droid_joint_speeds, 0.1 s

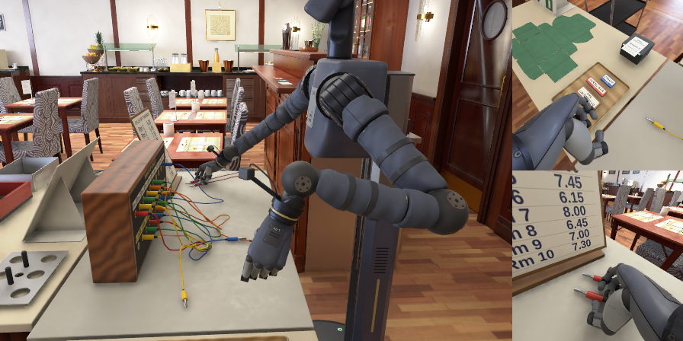R joints 24 62 -57 64 -160 13 -69, 550 -549 9, 41 32 -86, 62 -78 0, 11, tips 18 29 106, 17 66 108, 6 44 75, -10 40 66, -22 39 60. L joints -43 36 46 133 50 -83 81, 302 445 189, 26 -50 -82, -31 -85 42, 11, tips 18 -29 107, 18 -66 107, 6 -43 74, -10 -41 66, -21 -39 60. Torso joints 788. Camera 294 1161 635, -1 -95 -31, -100 0 1

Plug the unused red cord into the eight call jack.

[-0.07, -0.11, 0.12, -0.13, 0.02, -0.05, -0.13, 0.88, 0.000, 0.000, 0.000, 0.000, 0.000, 0.000, 0.000, 0.000, 0.000, 0.000, 0.000, 0.000, 0.000, 0.000, 0.000, 0.00, 0.00, 0.01, 0.01, 0.00, -0.01, 0.00, 0.88, 0.000, 0.000, 0.000, 0.000, 0.000, 0.000, 0.000, 0.000, 0.000, 0.000, 0.000, 0.000, 0.000, 0.000, 0.000, -0.002]
